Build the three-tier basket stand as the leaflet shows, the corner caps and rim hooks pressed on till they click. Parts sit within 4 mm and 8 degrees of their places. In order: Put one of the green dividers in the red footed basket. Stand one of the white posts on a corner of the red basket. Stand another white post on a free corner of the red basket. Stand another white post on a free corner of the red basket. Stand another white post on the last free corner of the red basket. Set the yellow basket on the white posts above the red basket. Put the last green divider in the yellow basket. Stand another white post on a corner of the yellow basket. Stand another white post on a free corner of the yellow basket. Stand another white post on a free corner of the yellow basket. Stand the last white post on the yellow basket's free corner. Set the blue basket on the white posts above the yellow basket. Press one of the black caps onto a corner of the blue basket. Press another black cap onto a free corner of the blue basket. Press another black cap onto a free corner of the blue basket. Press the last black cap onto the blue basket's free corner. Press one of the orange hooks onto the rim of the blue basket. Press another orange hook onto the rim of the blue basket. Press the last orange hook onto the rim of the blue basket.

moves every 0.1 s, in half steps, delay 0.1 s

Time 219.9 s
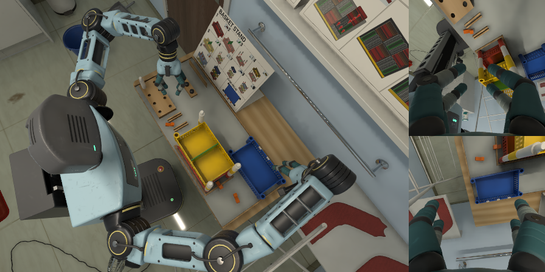C572 R572674270500600500461500592111t519434631i519566631m481566631r481434631e515646226 L471690362501593463600499499032t518524631i519476631m481476631r481524631e404666409

L411564575501480501500
L412568574501480501500
L415572571501480501500
L416576569500482503500e401504447
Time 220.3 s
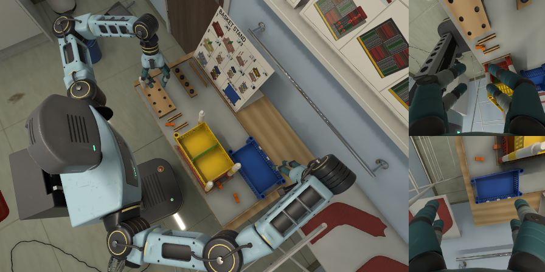C572 R572674270500600500461500592111t519434631i519566631m481566631r481434631e515646226 L456702376506593463599499512032t518524631i519476631m481476631r481524631e378669404

L419580566500482503500e418504446
L423582565501484501500e433504449
L426586562501484501500
L433582555501486501500
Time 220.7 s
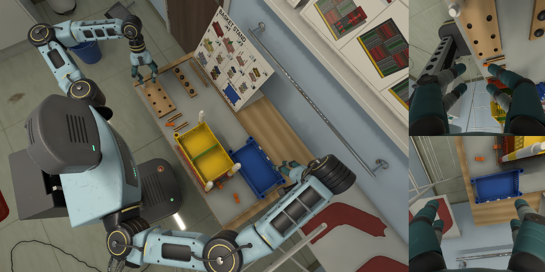C572 R572674270500600500461500592111t519434631i519566631m481566631r481434631e515646226 L441716389509592463597500523032t518524631i519476631m481476631r481524631e361669394

L444572543501490501500
L461566529501494501500
L479566516
L493562504
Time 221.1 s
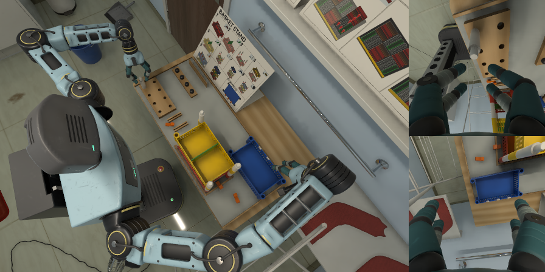C572 R572674270500600500461500592111t519434631i519566631m481566631r481434631e515646226 L431730398512592463595500530032t518524631i519476631m481476631r481524631e355668388

L497550500
L497532497
L497516497
Le501508501
